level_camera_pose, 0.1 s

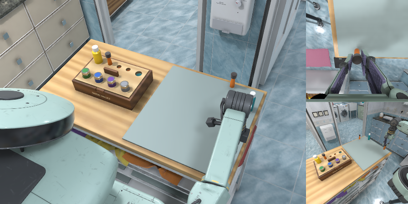R 184 917 562, 0 100 0, 46 0 89, 23. Base. Camera 997, -6 75 66, 100 8 0
R546729390500600500546500589023 B500500500

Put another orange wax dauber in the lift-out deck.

R545728392500600500546500589000
